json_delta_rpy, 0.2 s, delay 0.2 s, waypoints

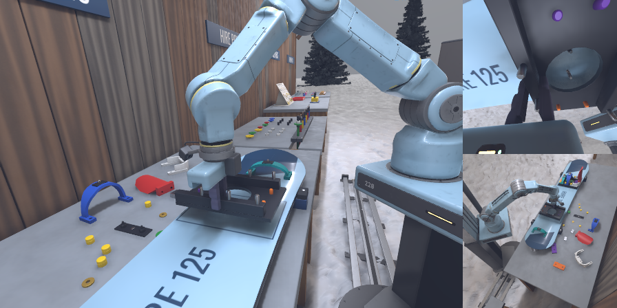R 631 9 101, 1 1 -100, -66 -75 -1, 17. Base. Camera 715 425 325, -25 -92 -30, -96 28 -7

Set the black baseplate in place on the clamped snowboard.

{"arm": {"position": {"x": -0.6, "y": -0.5, "z": -28.6}, "rotation": {"roll": 0.0, "pitch": 0.1, "yaw": 0.9}, "grip": 0.13}, "base": {"forward": -0.2, "left": -0.2, "turn_left": 0.0}}
